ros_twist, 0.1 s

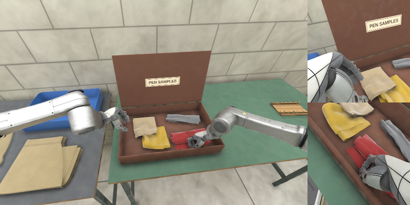R 423 -278 851, -50 0 -87, 82 34 -47, 0, tips 28 93 111, 25 102 116, 5 90 120, -15 84 115. L 540 74 994, 0 -44 -90, -100 0 0, 35, tips 14 -25 134, 25 -76 135, 7 -76 135, -11 -44 72. Base. Camera 134 -10 1511, 72 -9 -69, -12 -99 0

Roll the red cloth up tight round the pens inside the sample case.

right_twist: {linear: {x: 0.000, y: 0.000, z: 0.000}, angular: {x: 0.00, y: 0.00, z: 0.00}}
right_gripper: {position: 0.000}
right_thumb: {thumb_x: 0.000, thumb_y: 0.000, thumb_z: 0.000}
right_index: {index_x: 0.000, index_y: 0.000, index_z: 0.000}
right_middle: {middle_x: 0.000, middle_y: 0.000, middle_z: 0.000}
right_ring: {ring_x: 0.000, ring_y: 0.000, ring_z: 0.000}
left_twist: {linear: {x: 0.000, y: 0.000, z: 0.000}, angular: {x: 0.00, y: 0.00, z: 0.00}}
left_gripper: {position: 0.035}
left_thumb: {thumb_x: 0.000, thumb_y: 0.000, thumb_z: 0.000}
left_index: {index_x: 0.000, index_y: 0.000, index_z: 0.000}
left_middle: {middle_x: 0.000, middle_y: 0.000, middle_z: 0.000}
left_ring: {ring_x: 0.000, ring_y: 0.000, ring_z: 0.000}
cmd_vel: {linear: {x: 0.000, y: 0.000}, angular: {z: 0.00}}
